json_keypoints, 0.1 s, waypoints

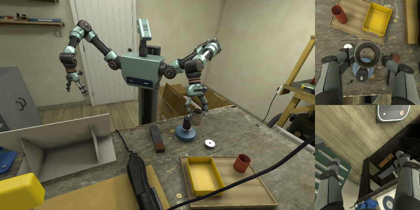R 411 -361 146, 0 0 -100, 0 100 0, 126, tips 0 -75 146, 12 74 147, -12 74 147. L 486 477 228, 37 27 -89, 59 -81 0, 47, tips 0 33 145, 12 -31 146, -12 -31 146. Base. Camera 1131 443 636, -82 -23 -52, -30 95 6
{"right": {"points": [410.9, -360.7, 266.2, 410.7, -433.7, 146.2, 410.7, -287.6, 146.3], "thumb": [0.0, -74.9, 145.6], "index": [11.5, 73.6, 146.7], "middle": [-11.5, 73.6, 146.7]}, "left": {"points": [441.0, 444.4, 334.7, 505.9, 449.8, 228.4, 466.0, 504.3, 228.3], "thumb": [0.0, 33.5, 145.1], "index": [11.5, -31.4, 146.5], "middle": [-11.5, -30.8, 146.3]}, "base": [0.0, 0.0, 0.000]}

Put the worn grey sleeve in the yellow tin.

{"right": {"points": [410.7, -360.9, 266.3, 410.6, -433.9, 146.3, 410.6, -287.8, 146.3]}, "left": {"points": [499.1, 483.5, 305.4, 560.8, 482.8, 199.1, 539.1, 530.7, 199.2], "thumb": [0.0, 14.7, 140.2], "index": [11.5, -15.0, 142.6], "middle": [-11.5, -16.3, 142.4]}, "base": [-0.1, 0.4, -0.001]}
